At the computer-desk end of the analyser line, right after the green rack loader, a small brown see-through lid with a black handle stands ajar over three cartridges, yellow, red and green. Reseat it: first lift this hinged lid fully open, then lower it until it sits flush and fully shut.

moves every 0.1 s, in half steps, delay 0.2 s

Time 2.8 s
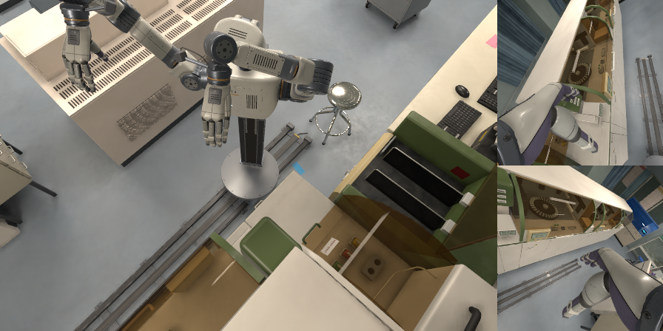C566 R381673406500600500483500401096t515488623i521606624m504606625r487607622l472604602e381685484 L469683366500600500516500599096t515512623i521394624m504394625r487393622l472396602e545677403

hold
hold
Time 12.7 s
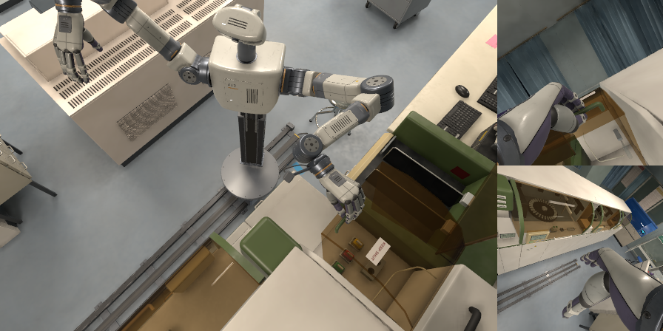C566 R381663405500600500483500401096t515488623i521606624m504606625r487607622l472604602e381675484 L566698300533575442445565553000t516458623i521446624m504450624r488449621l472443609e596690399

L547412455e478484498
L551416451496502500500e474484492
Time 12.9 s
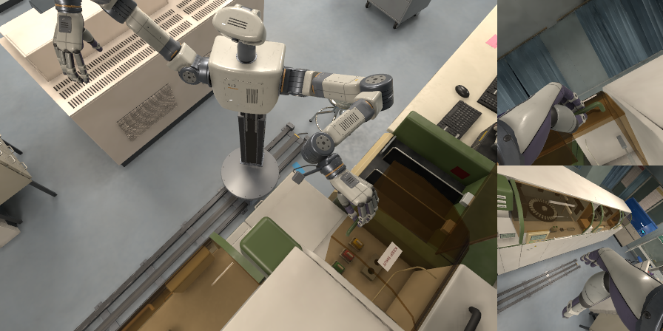C566 R382663405500600500483500401096t515488623i521606624m504606625r487607622l472604602e381675484 L571690295532575442445564553000t516458623i521446624m504450624r488449621l472443609e595689399

L551420449
L551426451498500502500i499513495m500503499l502503500
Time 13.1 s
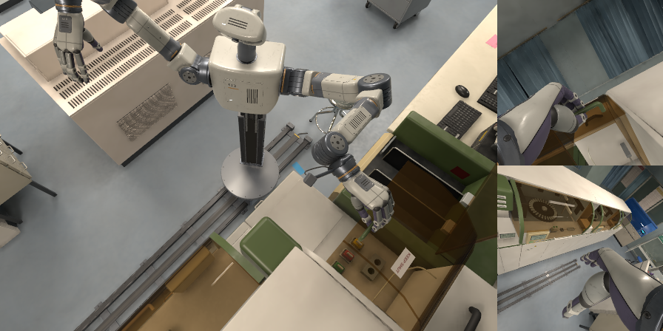C566 R382663405500600500483500401096t515488623i521606624m504606625r487607622l472604602e381675484 L575683291532575442445564553000t516458623i521446624m504450624r488449621l472443609e593688398

L547436455498500502500
L537448463
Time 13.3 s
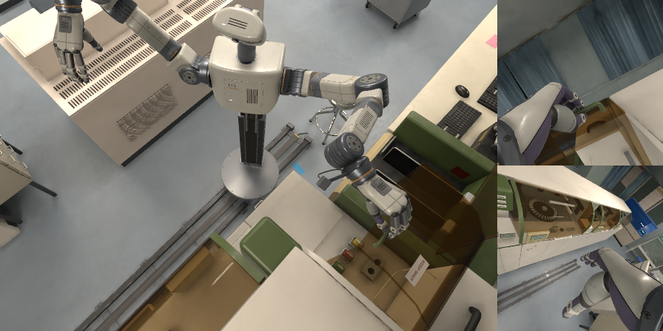C566 R382662405500600500483500401096t515488623i521606624m504606625r487607622l472604602e381675484 L583674284531575442445564553000t516458623i521446625m504450624r488449621l472444609e588686395

L530458470i498514494l501503499
L522468478
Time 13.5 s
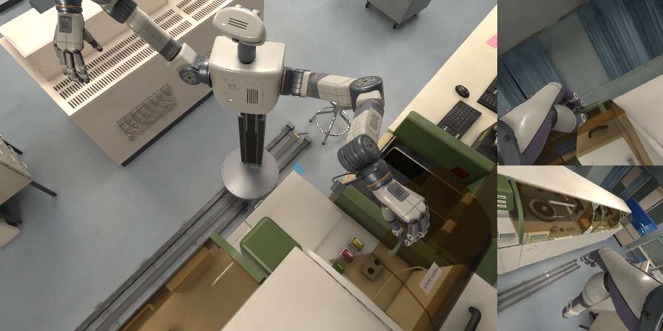C566 R382663405500600500483500401096t515488623i521606624m504606625r487607622l472604602e381675484 L587669280530575442444564553000t516458623i522446625m504451624r488450621l473444609e584686393

L514476486
L506482494
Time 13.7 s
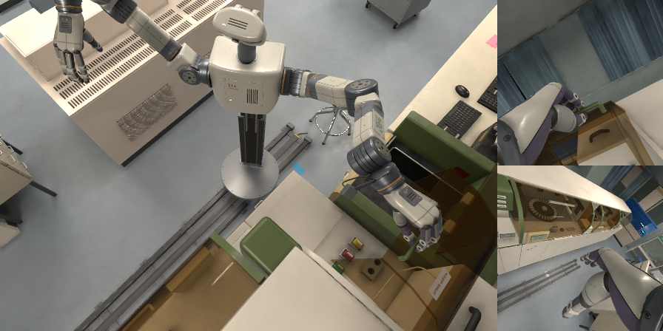C566 R382663405500600500483500401096t515488623i521606624m504606625r487607622l472604602e381675484 L590667277530575441444564553000t516458623i521446625m504451624r488450621l472445609e580686390

hold
Lt503473487i500511494m501504497r500501500l501500500
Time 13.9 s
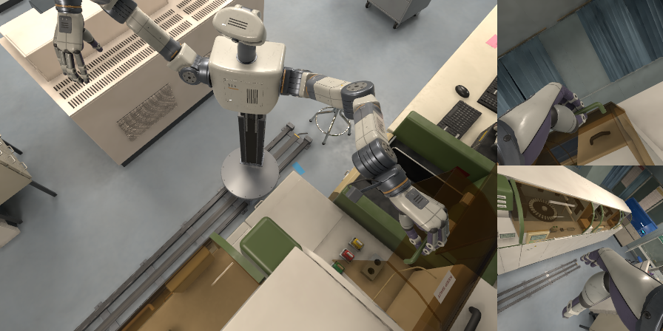C566 R381663405500600500483500401096t515488623i521606624m504606625r487607622l472604602e381675484 L591666276530575441444564553000t515459623i520448624m504452624r488450621l472446609e578686389

hold
Li499511495
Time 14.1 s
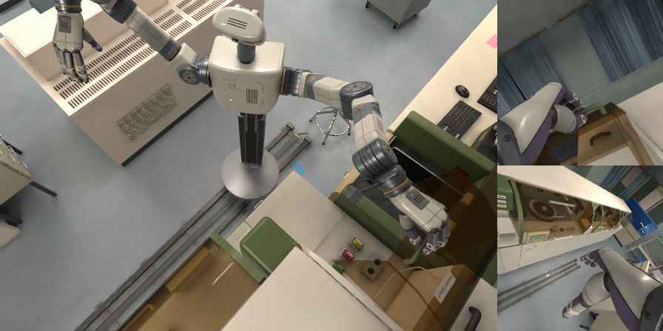C566 R381663405500600500483500401096t515488623i521606624m504606625r487607622l472604602e381675484 L591666276530575441444564553000t515460623i521448624m504452623r488450620l472446609e578686389

L498490504r500501499
L492494510
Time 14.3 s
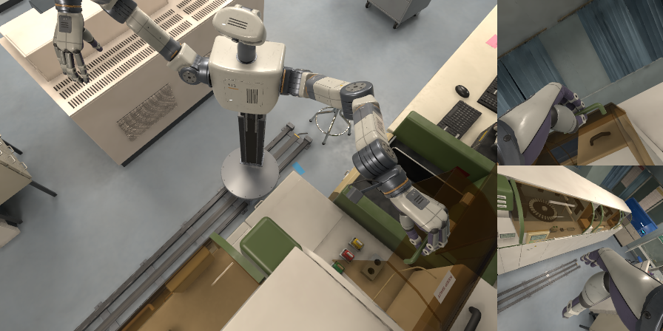C566 R382662405500600500483500401096t515488623i521606624m504606625r487607622l472604602e381675484 L591666276530575441444564553000t515460623i521449624m505453623r488451621l473445609e578686389

L484500518
L469512533t504474488
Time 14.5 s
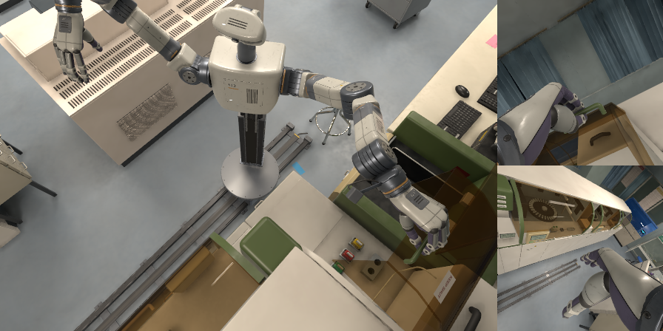C566 R381663405500600500483500401096t515488623i521606624m504606625r487607622l472604602e381675484 L591666276531575441445565553000t515459623i520448624m505452623r488451620l473445609e579686390

L453528547t503477489i500514493
L439544559i500515493
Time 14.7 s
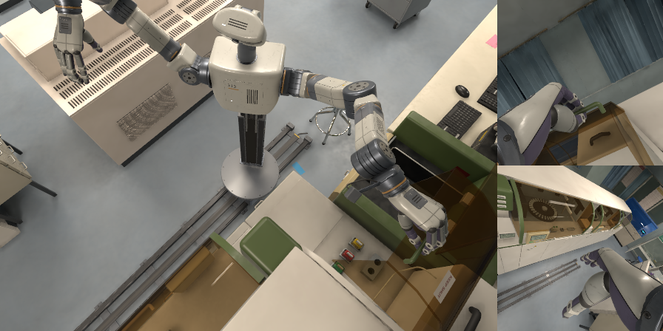C566 R382663404500600501484501401096t515488623i521606624m504606625r487607622l472604602e381675484 L590668277531574441445565552000t515456623i520446625m505451623r488451620l472444609e582686392

L431558567
L429568567500498498500
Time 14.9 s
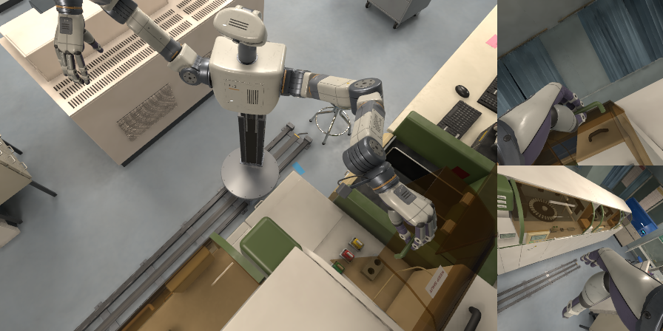C566 R382663404500600501483500401096t515488623i521606624m504606625r487607622l472604602e381675484 L585672282531574440445565552000t516456623i521446625m505451623r488451620l473443609e587686395

L431572563
L435578561
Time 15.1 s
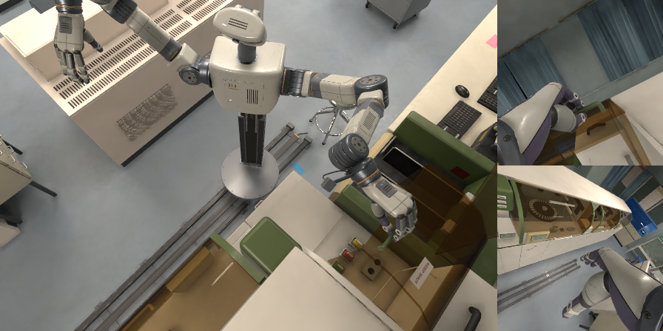C566 R382663405500600500483500401096t515488623i521606624m504606625r487607622l472604602e381675484 L580678287531574440445565552000t516456623i522446625m505451623r488451620l473443609e590687396

L439582559e520510510
L441588555502498498500e512510504
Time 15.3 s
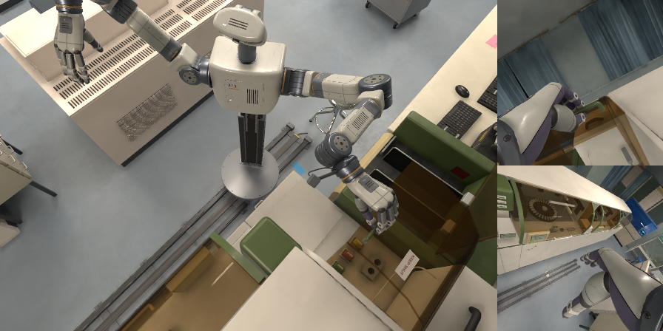C566 R382662405500600500483500401096t515488623i521606624m504606625r487607622l472604602e381675484 L573687293532573440445566551000t516456623i522446624m505452623r488451620l473443609e595688399

L445590551e508512496
L449594549t502479490i498515493l501504499e504514490
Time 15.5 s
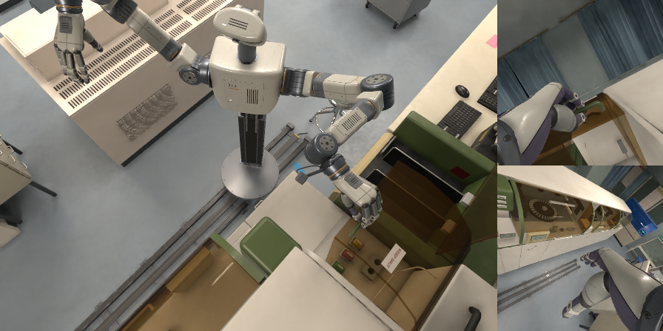C566 R382663405500600500483500401096t515488623i521606624m504606625r487607622l472604602e381675484 L568696298532573440445566551000t516456622i522446624m505452623r488451620l473443609e596690399

L453596545e500516486
L457600541504498500500e496518480
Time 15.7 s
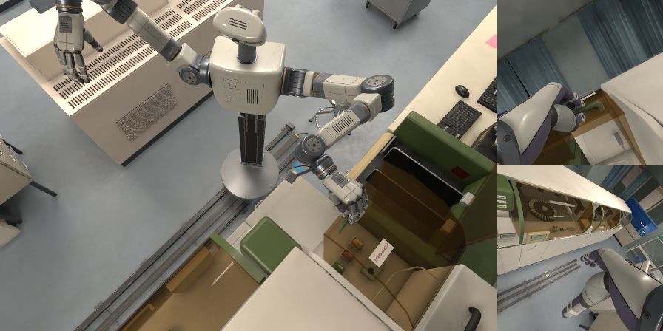C566 R382662405500600500483500401096t515488623i521606624m504606625r487607622l472604602e381675484 L563706302533573440445566551000t516456622i522446624m505452623r488451620l473443609e597691398

L461604539e492520474
L465606533e490522472
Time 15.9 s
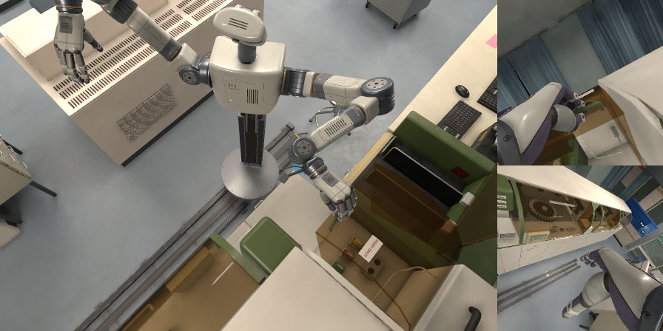C566 R382663405500600500483500401096t515488623i521606624m504606625r487607622l472604602e381675484 L560713305533573440445566551000t516456623i523447624m505452623r488451620l473443609e597692398

L468608531e485526468
L474610526502498500500l502504499e483532464
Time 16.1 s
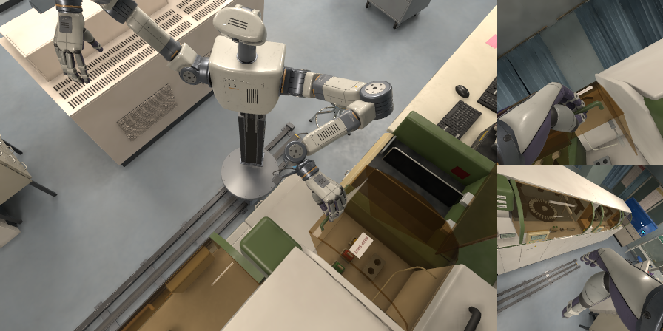C566 R382663405500600500483500401096t515488623i521606624m504606625r487607622l472604602e381675484 L556727309534574441445566551000t515456623i523447624m505452623r488451620l473443609e596695394

L478612522e481536462
L482614518e477542460
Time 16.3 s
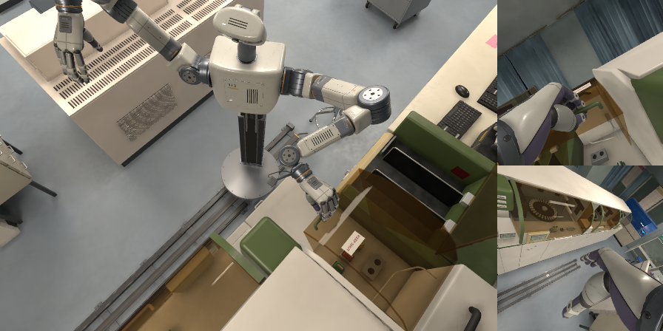C566 R382662405500600500483500401096t515488623i521606624m504606625r487607622l472604602e381675484 L554737311534574441445566551000t515457623i523448624m505452623r488451620l473443609e595698391

L486612514e479544462
L492616510502500500500e475550460
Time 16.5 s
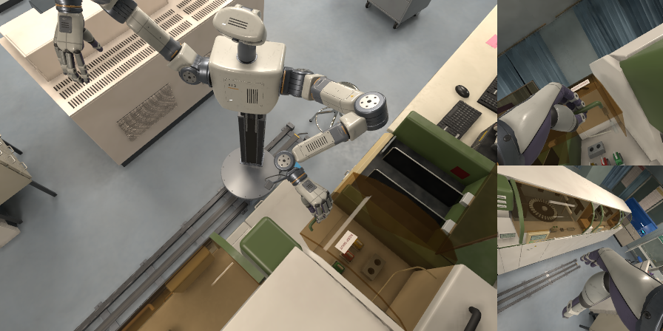C566 R382663405500600500483500401096t515488623i521606624m504606625r487607622l472604602e381675484 L553746312534574442445566551000t515457623i523448624m505452623r488452620l474442610e594700389

L496616506m500504499l501505498e477552462
L502614502r500499501e477558464
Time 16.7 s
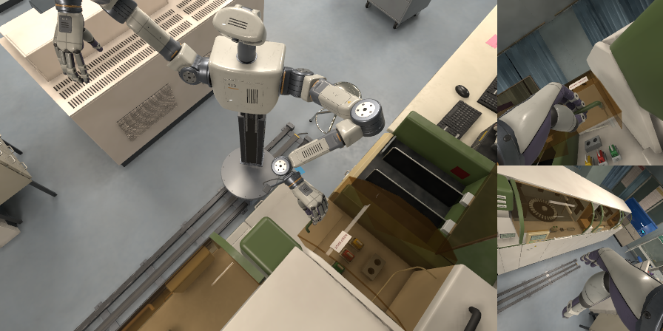C566 R382663405500600500483500401096t515488623i521606624m504606625r487607622l472604602e381675484 L552760312535574442446566552000t515456623i523448624m505452623r488452619l474442610e591706383

L506614498t503478490e481560468
L510614494l500504499e480562470
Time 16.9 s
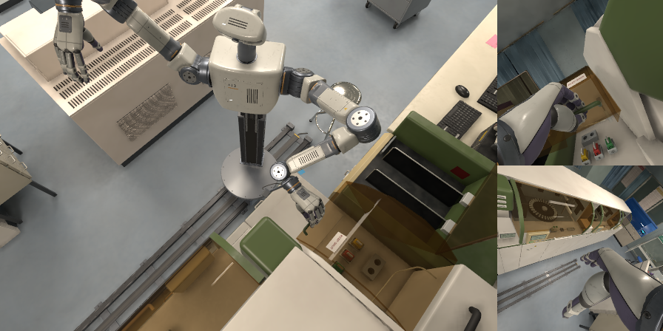C566 R382663405500600500483500401096t515488623i521606624m504606625r487607622l472604602e381675484 L552771312535574442446566552000t515457623i523449624m505453623r488452620l474442609e588712379

L514614490t504477489r500501500e484564474
L520614486e482568476
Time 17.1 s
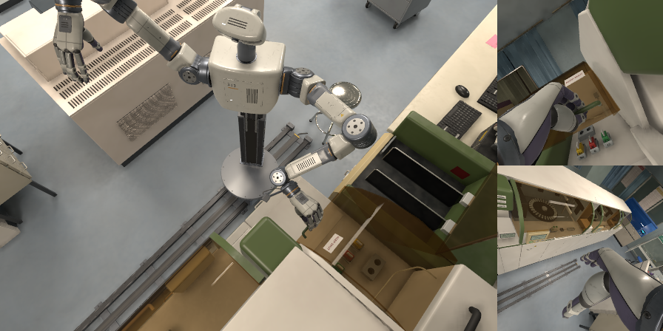C566 R381663405500600500483500401096t515488623i521606624m504606625r487607622l472604602e381675484 L554782311535574442446567552000t515457623i523449624m504453623r488451620l475442609e587718376

L524612482i497510495l499504499e484570480
L528610480t504478490l498504499e484566484
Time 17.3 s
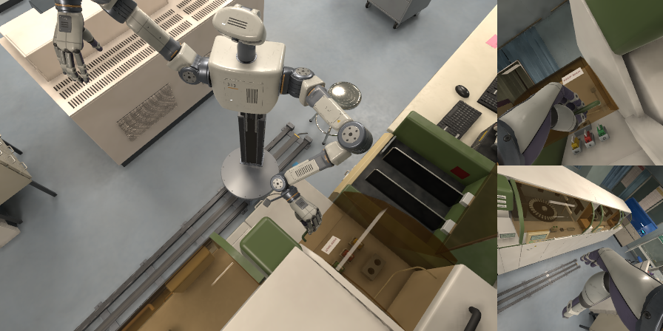C566 R381663406500600500483500401096t515488623i521606624m504606625r487607622l472604602e381675484 L555793309535574442446567552000t515456623i523449623m504453623r488452620l475441609e585724374

L534608475l497504499e482566486
L540604471t504476488i500511495l497503499
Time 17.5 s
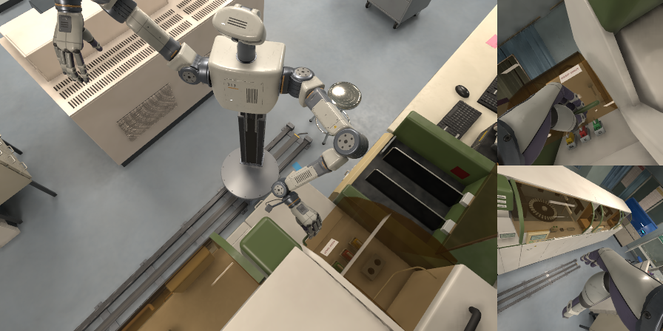C566 R381663406500600500483500401096t515488623i521606624m504606625r487607622l472604602e381675484 L558804306535574442446567552000t514456623i520448624m504453623r488452620l476441609e583730372

L542600469
L544590471l496503500
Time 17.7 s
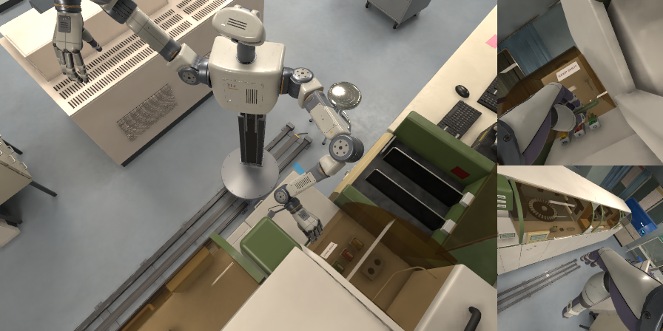C566 R381663405500600500483500401096t515488623i521606624m504606625r487607622l472604602e382675484 L560812304535574442447566552000t514456623i520448624m504453623r488452620l476441609e582734372

L542578471l496502500
L538564475l495503500
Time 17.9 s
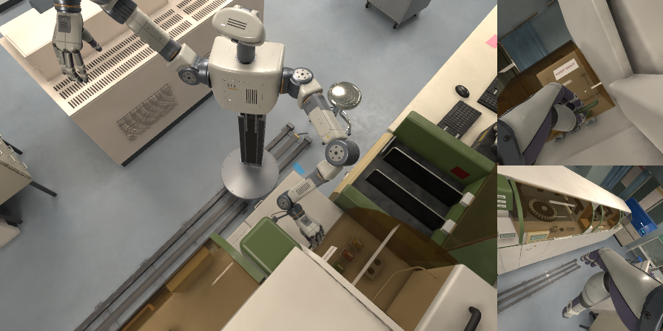C566 R381663405500600500483500401096t515488623i521606624m504606625r487607622l472604602e382675484 L565824299535574442447567552000t515456623i522449624m504453623r488452620l476441609e579743370

L534550481l494503500
L526536488t504475488e490522500
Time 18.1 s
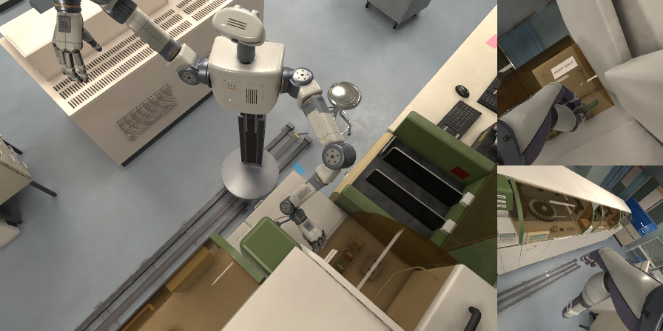C566 R381663405500600500483500401096t515488623i521606624m504606625r487607622l472604602e382675484 L568830296535574442447567552000t515456623i522449624m505454623r488452620l476441609e578748370

L520524494m500502499l493504500
L514514500
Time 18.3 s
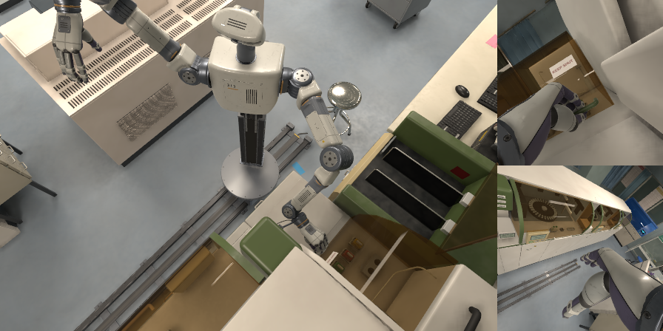C566 R381663405500600500483500401096t515488623i521606624m504606625r487607622l472604602e381675484 L570834294535574442447567552000t515456623i522449624m505454623r488452620l477440609e576751370

Lt505475487l492504499
Ll491505499
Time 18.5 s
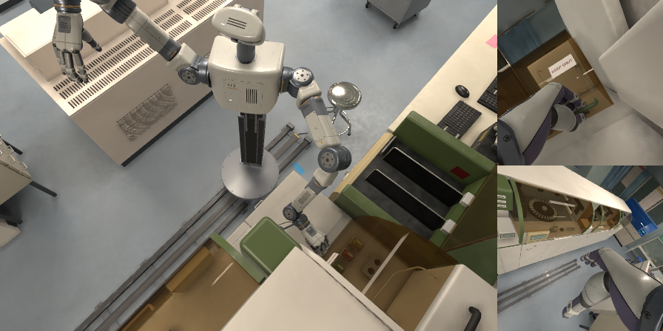C566 R381663405500600500483500401096t515488623i521606624m504606625r487607622l472604602e381675484 L571835293535573442447567552000t515456623i522449624m504454623r488452620l477440609e575751370

hold
Ll490504500
L510506504
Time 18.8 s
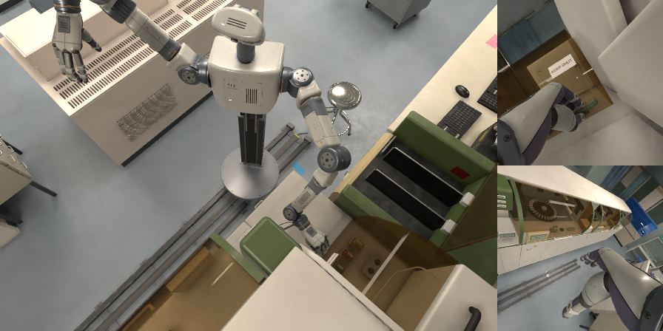C566 R381663405500600500483500401096t515488623i521606624m504606625r487607622l472604602e381675484 L571835293535573442448567553000t515456623i522449624m504454623r488452620l477440609e575751370

L512510504l489504500
L514512502t506475487l488504500
L514514500
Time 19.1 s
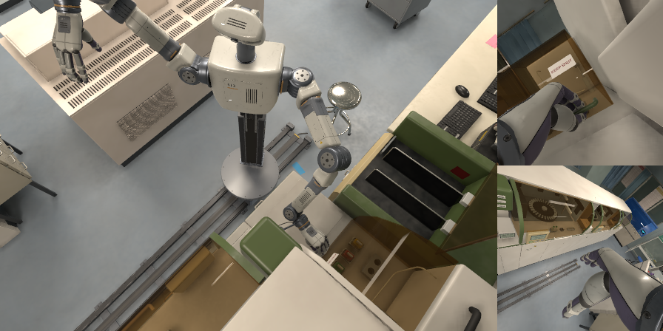C566 R381663405500600500483500401096t515488623i521606624m504606625r487607622l472604602e381675484 L571835293535574442448567553000t515456623i522449624m504454623r488452620l477440609e575752370

L516514500l487505500
L516514502m500501499
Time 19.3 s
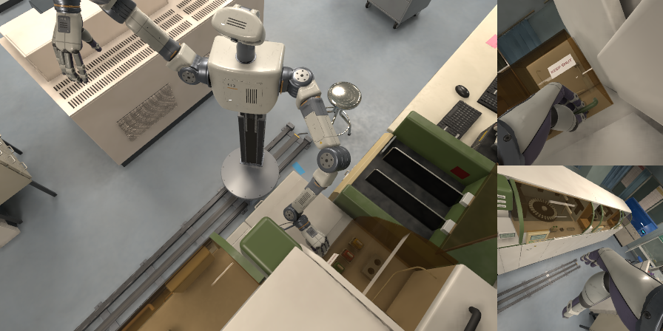C566 R381663405500600500483500401096t515488623i521606624m504606625r487607622l472604602e381675484 L572836293536573442448567553000t515457623i522449624m504454623r488452620l477440610e575753370

L514514502t506474487l486505499
L516518500l485505499
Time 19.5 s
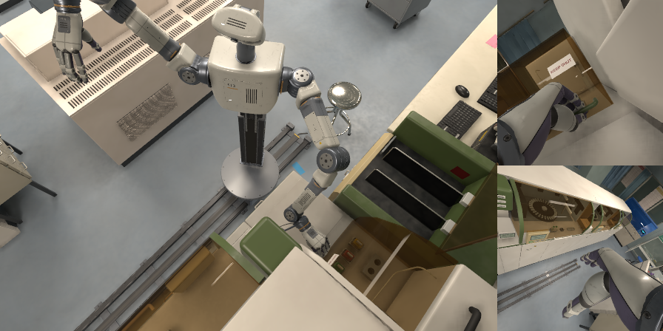C566 R381663405500600500483500401096t515488623i521606624m504606625r487607622l472604602e381675484 L572837292536573442448567553000t515457623i522449623m504455623r488452620l477441610e575753370

L518520498l484505499
L502496500500500500500
